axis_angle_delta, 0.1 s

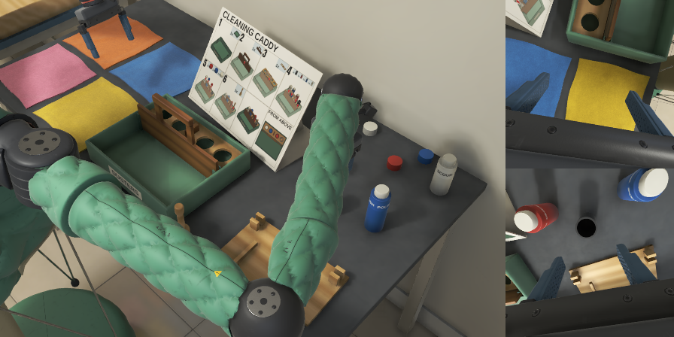R 498 -680 991, 1 2 -100, -31 -95 -2, 75. L 584 37 1025, -9 -39 -92, -98 22 0, 110. Base. Camera -372 -985 1929, 59 35 -72, 51 -86 0

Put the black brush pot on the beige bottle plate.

right position: 0.4 0.1 -0.3; rotation: -0.18 0.43 0.88 1.1
left position: 0.0 0.0 0.0
base: 0.0 0.0 0.0
